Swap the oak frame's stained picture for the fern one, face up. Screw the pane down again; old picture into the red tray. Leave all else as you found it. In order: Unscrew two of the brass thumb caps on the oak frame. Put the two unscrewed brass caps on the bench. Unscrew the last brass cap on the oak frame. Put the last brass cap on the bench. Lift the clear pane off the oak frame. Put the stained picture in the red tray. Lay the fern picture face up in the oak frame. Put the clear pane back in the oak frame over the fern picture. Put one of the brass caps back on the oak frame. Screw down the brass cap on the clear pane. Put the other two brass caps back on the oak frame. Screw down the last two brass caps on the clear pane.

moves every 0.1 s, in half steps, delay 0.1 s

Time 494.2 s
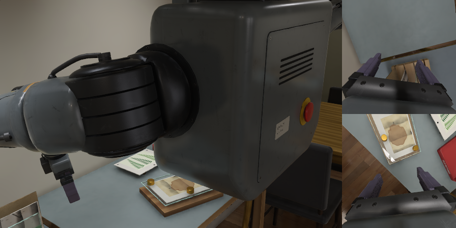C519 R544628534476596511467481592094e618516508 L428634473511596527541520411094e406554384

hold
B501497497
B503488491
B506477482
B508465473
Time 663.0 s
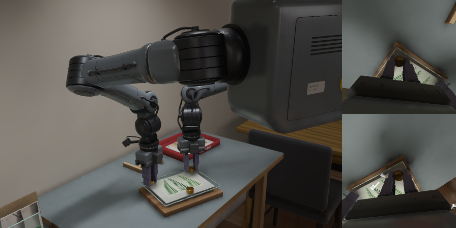C519 R518663555500600500599500512025e585568561 L480663532500600500565500576025e445555481

R500500502502610500500e498500500 L498500502500610500500
R500500502502610498500e498500498 L498500502500610500500
R500500502500608500500e500502500 L498500502502608500500
R500500502500610500500e500500500 L498500502502610500500e503488508
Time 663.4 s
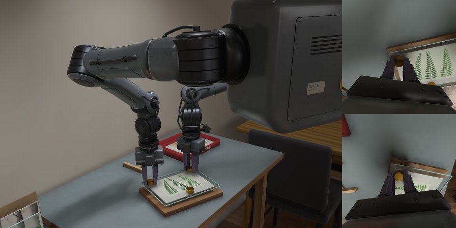C519 R517663555500600500575500434025e585568561 L480663532500600499600500503025e446549485

R500500502500610500500e502502500 L500500502500610500500
R500500502500608500500e500498500 L500500502500608500500e500498504
R502500500500610500500e498498500 L500500502500610500500e500502498
R502500500500610500500e498500500 L500500502502610500500e500502498
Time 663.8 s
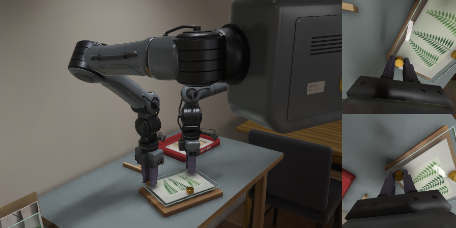C519 R517663555500600500502500400025e586568561 L480663532500600500570500428025e447546486

R502500500500608500500e498500500 L500500502502610500500e498502498
R500500500500608500500 L500500502500608500500e500500500
R500500500500610500500 L500500500500608500500
R500500500500602500511 L500500500500602500511
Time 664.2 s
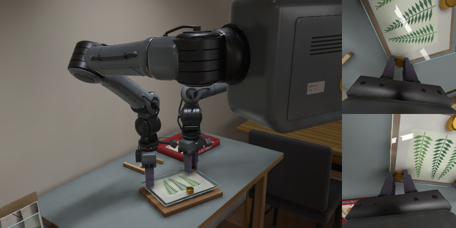C519 R517663555500600500427500432025e586569560 L480663532500600500494500400025e446547486

R500500500500564500500 L500500500500564500500
L500500500500522500500
hold
hold
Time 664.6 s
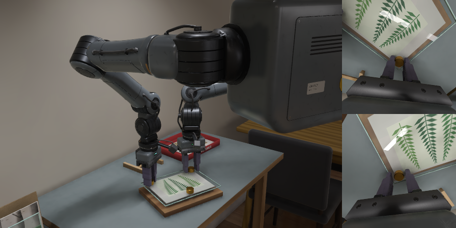C519 R518663555500600500406500465036e587573559 L480663532500600500456500410025e448543488

hold
hold
hold
R500500500500454500500e495484507 L500500500500454500500
R500500500500408500500 L500500500500408500500
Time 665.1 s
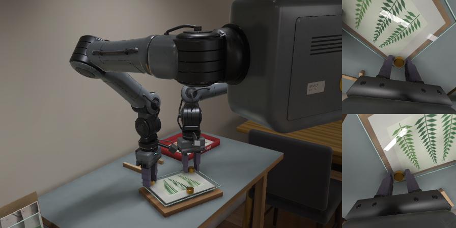C519 R517663555500600500408500460036e587573559 L480663532500600500460500408036e448543488

R500500500500392500500 L500500500500392500500
R500500498498390500500 L500502500500390500500
R500500498500390498500e487468506 L500502500500390500500
R500500500500390500500 L500500500500390500500
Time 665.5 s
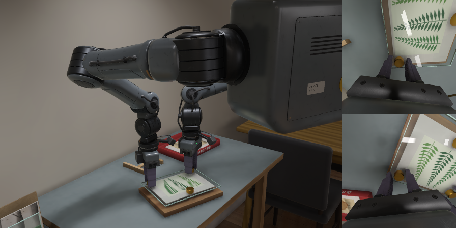C519 R517663555500600500467500406036e585568561 L480664532500600500540500408036e446549484

R500500500500392500500 L500500500500390500500
R502500502500392500500e486468504 L500500500500392500500e497520488
R500500500500390500500 L500500500500392500500
R500500500500390500500 L500500500500390500500
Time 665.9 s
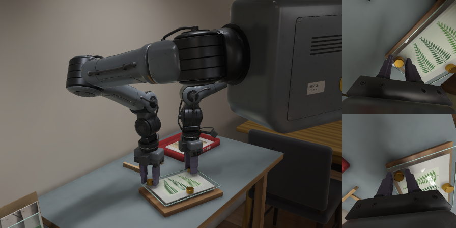C519 R518663555500600500548500412036e582561562 L480663532500600500595500468036e445555481

R502500500500392500500 L500500500500390500500
R500498500500392500500e480462498 L500500500500392500500
R498498500500390500500 L500500500500392500500
R498500500500390500500 L500500498500390500500
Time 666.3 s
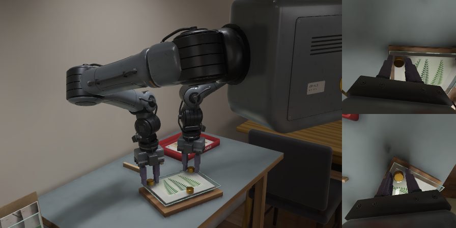C519 R517663555500600500597500476036e579553562 L480664532501600500587499549036e444560477

R502500500500392500500 L500500500500390500500e503518494
R502500500500392500500 L500500502500392500500
R500500502500392500500e487486495 L502500502498392500500
R500500500500390500500e496494498 L500502498498390500500
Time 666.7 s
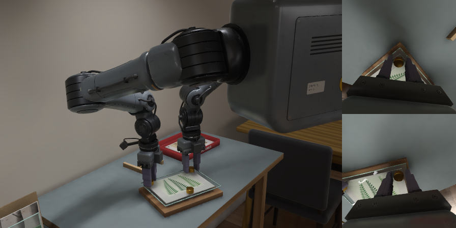C519 R518663555500600500583500556036e575546561 L480663532500600500522500598036e444565475

R500500500500390500500e500500500 L500500500500390500500
R500500500500390500500e502504502 L500500500500390500500e502506496
R500500500498392500500e502502502 L500500500500390500500e500498502
R500500502498392500500e502504502 L500500502500392500500
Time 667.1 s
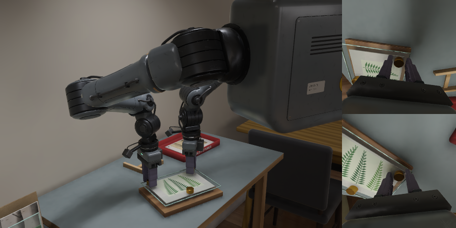C519 R518663555500600500514500599036e574546560 L480664532500600500442500582036e445568473

R500500500500390500500e500500500 L500500500500392500500e500500500
R500500500500390500500e498496498 L500500498500390500500
R498500500500390500500e498498500 L500500500500390500500e498494500
R500500500500392500500e500502500 L500500500500390500500
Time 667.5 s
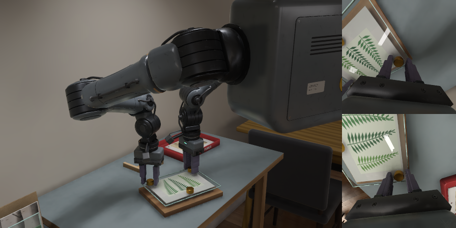C519 R517663555500600500436500577036e574546560 L480664532500600500401500512036e445569473

R500500500500392500500 L500498502500390500500
R502500500500398500500 L502500498500398500500
R500500500500436500500 L500502498500438500500
R500500500500478500500 L500500500500478498500
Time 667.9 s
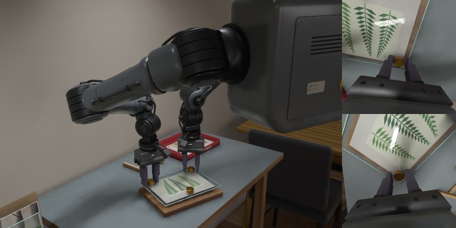C519 R518663555500600500401500511036e572543559 L480664532500600500420500440036e446571472

hold
R500500500500502500464 L500500502500500500464
Le498494504
hold
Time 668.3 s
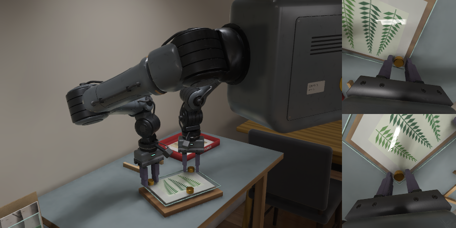C519 R518664555500600500400500507036e572542559 L480664532500600500423500436036e446572472

hold
hold
hold
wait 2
R500498500500546500500 L500500498500548500500
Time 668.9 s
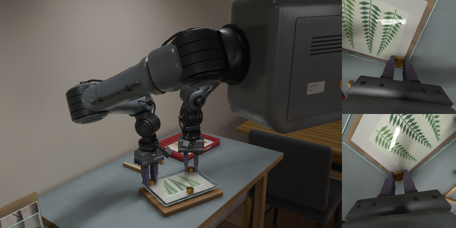C519 R518664555500600500400500507025e572542559 L480664532500600500423500437025e446571472

R500498500500592500500 L500500498500594500500
R500498500500608500500 L500500498500608500500
R500498500500608500500 L500500498500610500500e495476511
R500500500500608500500 L500500498500610500500
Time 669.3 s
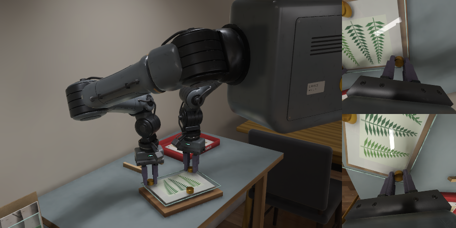C519 R518664555500600500419500559025e575547561 L480664532500600500401500487025e445569473

R500500500500610500500 L500500498500610500500
R500498500500610500500 L498500498500610500500
R500498500500610500500 L498500498500610500500e498474514
R500500500500608500500 L498500498500610502500
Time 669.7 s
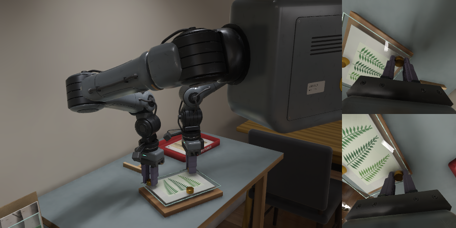C519 R518664555500600500489500599025e579555562 L480664532501600500424500565025e444564476

R500500500500608500500 L498500500500610502500
R500500500500610500500 L498500500500608502500
R500500500500610500500 L498500500500608500500e502474516
R500500500500608500500 L498500500500610500500
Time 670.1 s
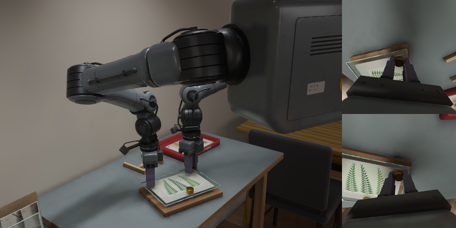C519 R518664555500600500566500575025e583562562 L480664532500600500497500600025e444559479

R500500500500608500500 L498500500500610500500
R500500502500610500500 L498500502502610500500
R500500502500610500500e504510498 L498500502502610500500e504472516
R500500502500610500500e496494502 L498500502502608500500
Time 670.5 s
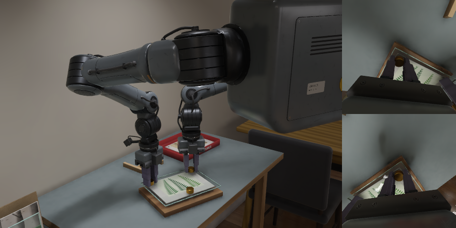C519 R517664555500600500600500501025e586569560 L480664532500600499572500569025e445554482

R500500502500610500500e496498500 L498500502502608500500
R500500502500608500500e500500500 L498500502502610500500
R500500502500608498500e498498500 L498500502502610500500e505488506
R502500502500610498500e500502498 L500500502500610500500e502498502
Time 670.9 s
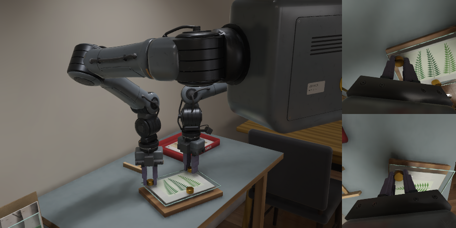C519 R517664555500600500568500427025e586569560 L480664532500600500600500493025e446547485

R502500500500610500500e500500500 L500500502500610500500e500502500
R502500500500608500500e500500500 L500500502500608500500
R502500500500608498500e498504498 L500500502500608500500e502496500
R502500500500610498500e498500500 L500500502500610500500e499504494
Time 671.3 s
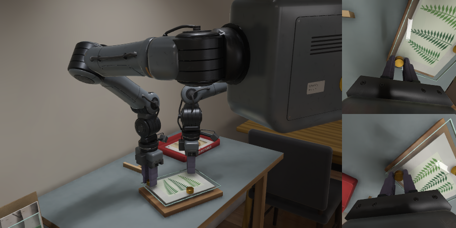C519 R517664555500600500491500400025e586569560 L480664532500600500562500421025e447546486

R500500500500610500500e500502500 L502500502500610500500
R500500500500610500500 L502502502500610500500e505484509
R500500500500602500511 L502502500500602500511
R500500500500562500500 L502500500500564500500
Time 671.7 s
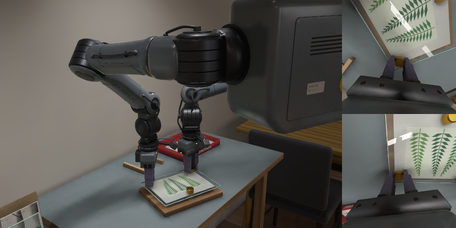C519 R517664555500600500420500440025e586571560 L480664532500600500483500401025e447545487

R500500500500522500500
hold
hold
hold
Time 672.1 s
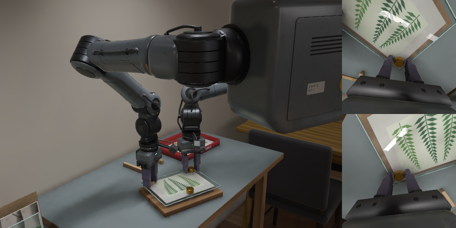C519 R518664555500600500406500465036e587573559 L480664532500600500456500410036e448543488

R500500500500452500500 L500500500500454500500
R500500500500406500500e491472509 L500500500500408500500
R500498500500392500500 L498500500500392500500
R500498500500390500500 L498500500500390500500
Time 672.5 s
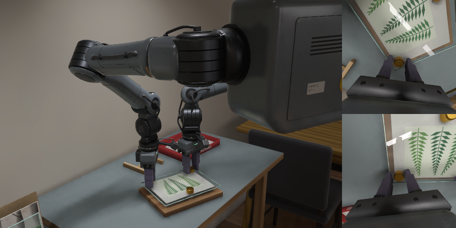C519 R517664555500600500431500427036e586570560 L480664532500600500499500400036e447546487

R500500500500390500500 L500500500500390500500
R500500500500392500500 L500500500500390500500
R500500500500392500500e487466506 L500500500500390500500
R500500500500390500500 L500500500500392500500
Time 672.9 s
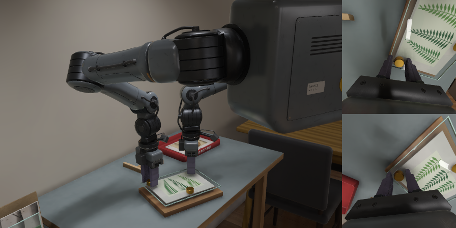C519 R517664555500600500508500400036e584564561 L480664532500600500574500433036e445552482

R502498500500390500500 L500500500500392500500e499522488
R500498500500390500500 L500500500500390502500
R500500502500392500500 L500500502500390500500
R500500500500392500500e482466498 L500502500500390500500
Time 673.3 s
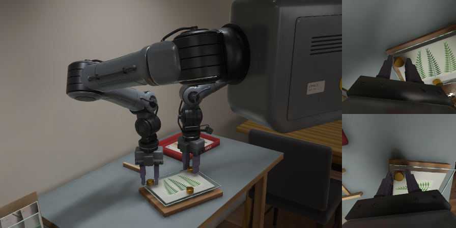C519 R517664555500600500579500439036e580557562 L480664532500600500600500510036e444558479

R500500500500390500500 L500500498500392500500
R500500500500390500500 L500500500500392500500e501518490
R500500500500392500500 L500500500500390500500
R500498500500392500500e483476494 L502500502500390500500
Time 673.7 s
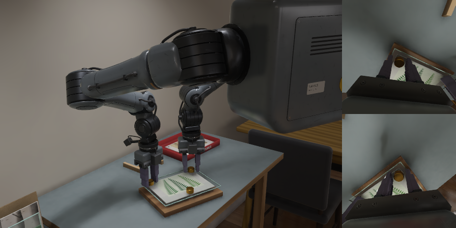C519 R517664555500600500598500518036e576549561 L480664532500600500559500580036e444563476

R500500500500392500500e494488497 L500500498500392500500
R500500500498390500500e498492498 L500500500500392500500
R500500500500390500500e500498500 L500500500498390500500
R500500502500392500500e502502502 L500500500500390500500e504508502
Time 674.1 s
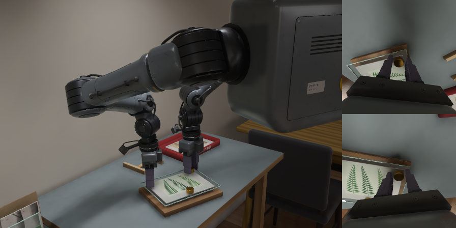C519 R518664555500600500552500585036e574546560 L480664532500600500480500598036e445567474

R500500500500392500500e502502502 L500500500500390500500e500498500
R500500500500398500500e500498500 L500500500500398500500
R500500500500436500500 L500500500500438500500
R500500500500478500500 L502500500500478500500
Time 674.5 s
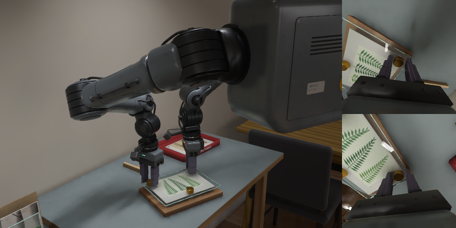C519 R518664555500600500479500598036e574546560 L480664532500600500418500557036e445569473

hold
R500500500500500500464 L500500500500500500464
L500500500
hold
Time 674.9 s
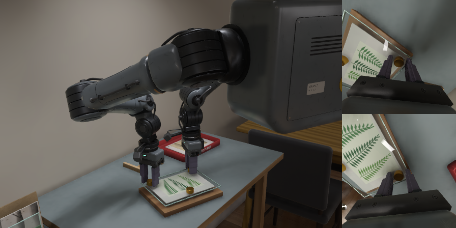C519 R518664555500600500475500597036e574545560 L480664532500600500415500553036e445570473

hold
hold
hold
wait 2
R498498500500548500500 L500500500500548500500
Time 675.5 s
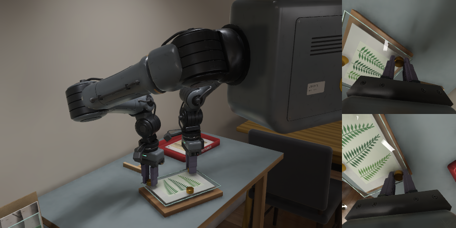C519 R518664555500600500475500597025e574545560 L480664532500600500415500553025e445570473

R498498500500594500500 L500500500500594500500
R498498500500608500500 L500500500500608500500e497476512
R498498500500608500500 L500500500500608500500
R498498500500608500500 L500500500500608500500
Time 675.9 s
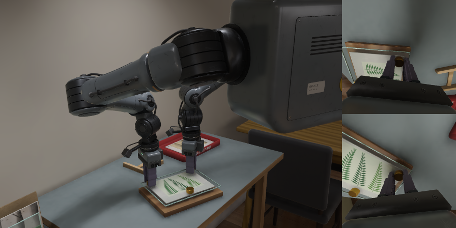C519 R518664555500600500540500592025e577551561 L480664532500600500466500594025e445567474

R500498500500610500500 L500500500500610500500
R500498502500610500500 L500500500500610500500
R500498502500608500500 L500500500500610500500e498474514
R500498502500608500500 L500500500500610500500
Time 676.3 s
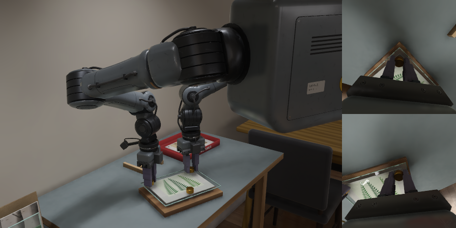C519 R517664555500600500595500532025e581559562 L480664532500600500547500588025e444562477

R500498502502610500500 L500500500500610500500
R500498502502610500500 L500498500500610500500
R500498502500610500500 L500498500502610500500
R500498502500612500500e507522495 L498500500500610500500e504472514
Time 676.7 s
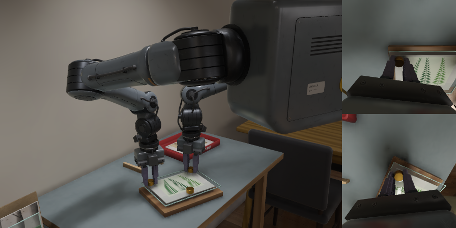C519 R518664555500600500588500453025e584566561 L480664532500600500597500525025e445557480

R498498502500604500500e500504498 L498498500500602500500
R498498502500566500500 L498498500500564500500
L498498500500526500500
hold
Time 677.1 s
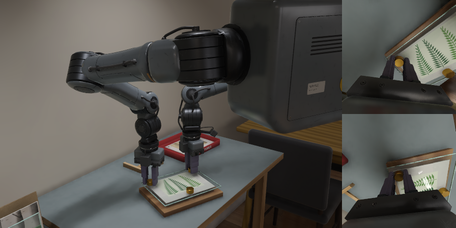C519 R518664555500600500546500411025e586568561 L480664532500600500595500468025e445552482

hold
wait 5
R496498500500532500500 L498498502500530500500
R496498500500562500500e498496500 L498498502500560500500
R496498502502570500500 L498498502500572500500
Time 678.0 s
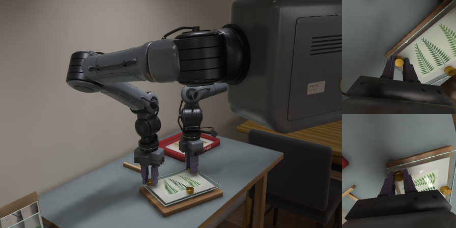C519 R518664555500600500538499407025e586569560 L480664532500600500591500458025e445552483

R496498502502566500500e500504498 L498498500500568500500
R498500502500542502500 L500498500500542500500
R498500500500516502500
R498500500500504500500
